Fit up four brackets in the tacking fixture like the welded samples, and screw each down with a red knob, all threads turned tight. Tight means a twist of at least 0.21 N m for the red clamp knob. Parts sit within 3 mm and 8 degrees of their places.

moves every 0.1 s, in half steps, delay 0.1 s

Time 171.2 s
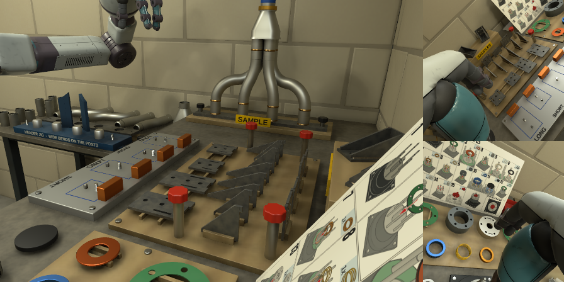C519 R419503318500600500570500429119t521486652i530630654m506630655e301490292 L447494471501600499430501572119t521514652i530370654m506370654e405518571

hold
R496494490 L506508484500504500500t500497501i500503501m500504500
R489484474 L511520460500512500500t500493501i500507501m500507500
R481474454 L520534431500520500500t500490501i500510501m500510500
R474466439 L526544411500526500500t500489500i500510500m500511500
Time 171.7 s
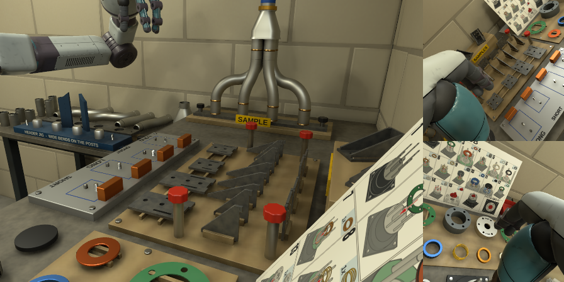C519 R417500315500600499570500429119t521486652i530630654m506630655e300490292 L449497466500600499434501575112t522508653i530377655m506375654e407517569

R474466441 L527548401500530500500t500490500i500509500m500511500
R479472453 L529550399498530500500t500490500i500510500m500511500
R487484474e482492496 L529550401498530500500t500490500i500510500m500510500
L529552403498530500500t500489500i500510500m500511500
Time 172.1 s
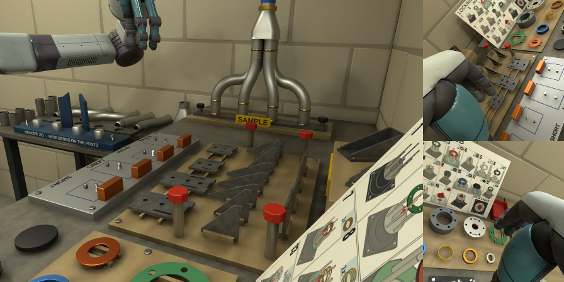C519 R413494305500600500570500429119t521486652i530630654m506630655e295489290 L455507446500600500451500587085t522495653i530389655m506389654e416515562

R500498498 L529550401498530500500t500489500i500510500m500511500
L529550401498530498500t500489500i500511500m500511500
R500500498 L529550399498530498500t500491500i500509500m500505500
L529550401498530500500t500498500i500504500m500505500
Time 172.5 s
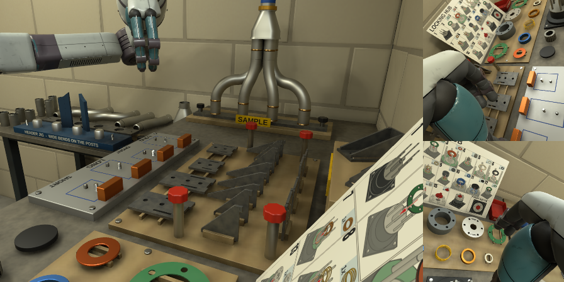C519 R413494304500600500570500429119t521486652i530630654m506630655e293488290 L461517426500600500471501596058t522482653i530403655m506403655e426514551

L529550401498528500500t500498500i500503500
L529550401498528500500t500501500m500501500
L529550399498530498500t500495499i500505499m500501499
L529550399498530498500t500499500i500500499m500501500
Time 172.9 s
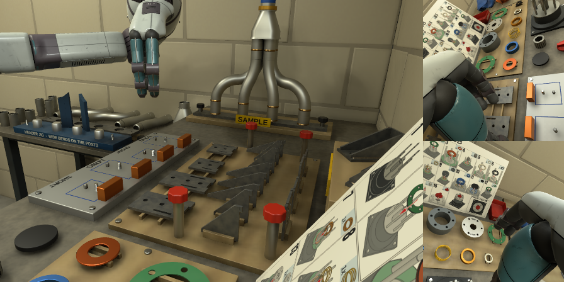C519 R412494304500600499570500429119t521486652i530630654m506630655e293488290 L467527406499600499491501600053t522480653i530407655m506406654e436512536

L527550401500530498500t500498500i500501500
L527548401500530500500i500498500e540492407
L529548401498530500500e535488405
L529548401498528498500i500499500e531494401
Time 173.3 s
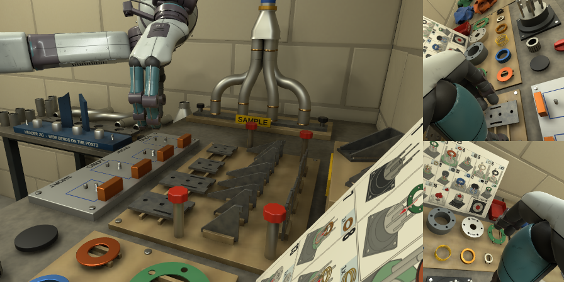C519 R412494304500600499570500429119t521486652i530630654m506630655e293488290 L472537386499600500513500599050t522477653i530408654m506407654e446512518

L526544411498526498500e527506403
L520534427498520500500e520510419
L513524456498512500500
L506510482500506498500
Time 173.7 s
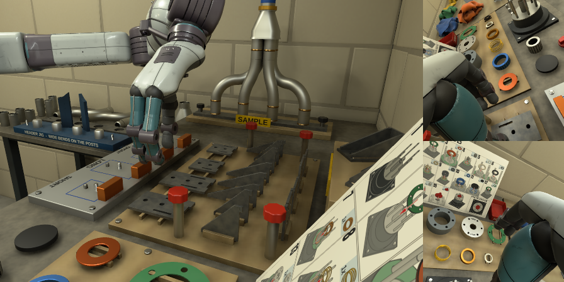C519 R412494304500600500570500429119t521486652i530630654m506630655e293488290 L477545369499600499529501596050t522477653i530407654m506407654e451512498

L502500498
hold
hold
R500504498 L500502500
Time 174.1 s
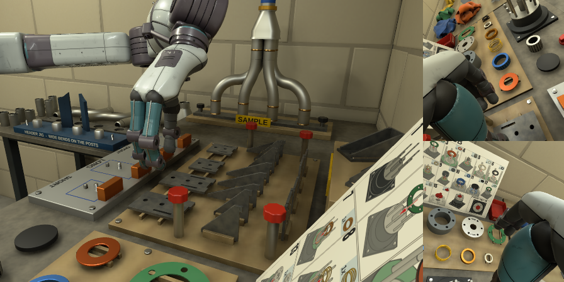C519 R412494304500600499570500429119t521486652i530630654m506630655e293488290 L478546368500600499530501595050t522477653i530407654m506407654e452512495

Re496496500 Le498496502
R500502500e494490500 L500502500e496488504
Re494484500 Le496478504
Re492484498 Le496476504
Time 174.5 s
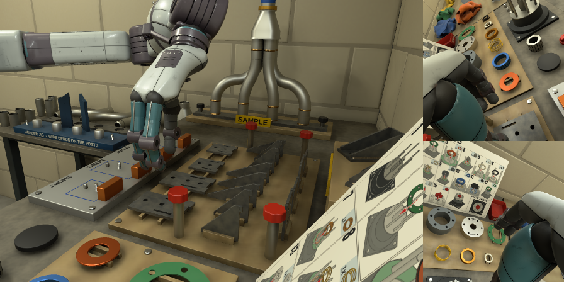C519 R412494304500600500570500429119t521486652i530630654m506630655e293487290 L478546368500600499530501595050t522477653i530407654m506407654e452511496

Re492482498 L498502500e496476504
Re492482500 L500500500e496478502
R500502500e494486500 L500502500e496482504
R500500500 L500500500e498490502
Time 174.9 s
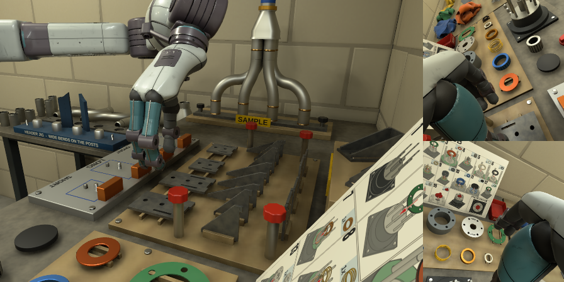C519 R412494304500600499570500429119t521486652i530630654m506630655e291483290 L478546368500600499530501595050t522477653i530407654m506407654e451506496

hold
hold
hold
hold
hold
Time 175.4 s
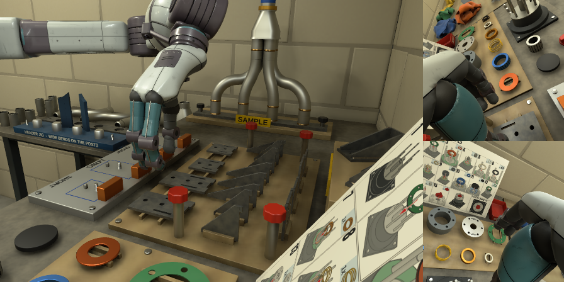C519 R412494304500600500570500429119t521486652i530630654m506630655e291482290 L478546368500600499530501595050t522477653i530407654m506407654e451505496

hold
R496500498 L498500496 B500500501
R490500494500502500500 L494500492500502500500 B501500504
R484500492 L490500486 B502499506
R480500488500504500500 L488500482500504500500 B503499509
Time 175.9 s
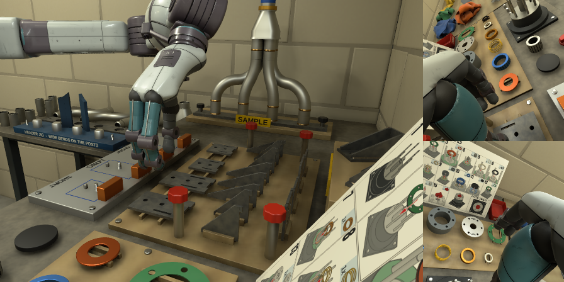C519 R412494304500600500570500429119t521486652i530630654m506630655e291483289 L478545368500600499531501595050t522477653i530407654m506407654e451505496

R474500486500504500500 L484500476500504500500 B504499511
R470500484500506500500 L480500472500506500500 B504499513
R466500482500506500500 L478500468498506500500 B505498515
R458500480500506500500 L474500464498506500500 B505498517
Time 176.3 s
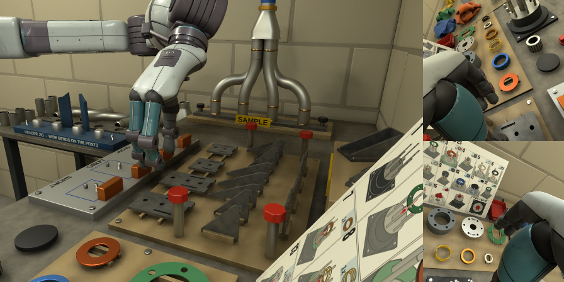C519 R412494304500600499570499429119t521486652i530630654m506630655e292483287 L478546368500600499531501595050t522477653i530407654m506407654e451504496

R452500477500508500500e456498489 L471498459500506500500 B506498519
R451500474500508502500 L467500455500508500500 B506498520
R449498476500508502500 L466500454500510500500e506504462 B507498521
R445500475500508502500 L465502454500510500500e506508460 B507498522
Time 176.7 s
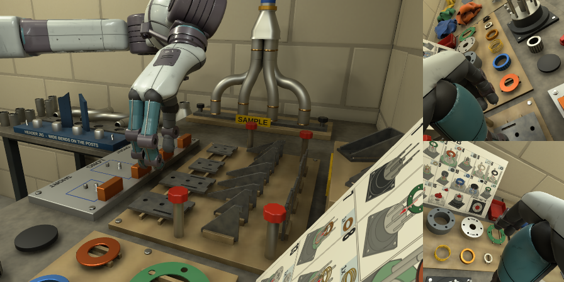C519 R412494304500600499570499429119t521486652i530630654m506630655e293484283 L478545368500600499530501595050t522477653i530407654m506407654e451503497

R444500472500510500500 L463502451500510502500 B508498524
R442500471502510500500 L463498446500510502500 B508498525
R439500471502510500500 L461500448500510500500 B508497525
R437500470500510502500e443498489 L460500447500510500500 B508497525
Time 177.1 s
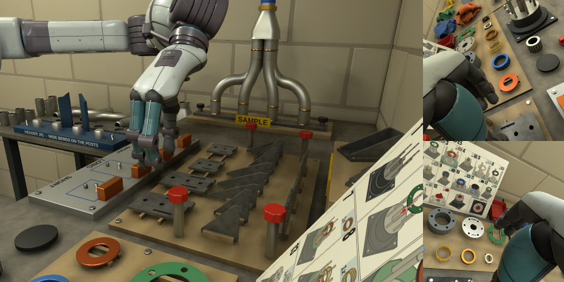C519 R412494304501600500570499429119t521486652i530630654m506630655e296485278 L478546368499600499531501595050t522477653i530407654m506407654e451504497

R438500471500510502500 L461500448500510500500 B508497525
R440498472500510500500 L462498447500510500500e505504458 B508498525
R442500471500510500500 L463502449500508500500e505506458 B507498525
R442500472500510502500 L463502450500508500500e507504456 B507498524
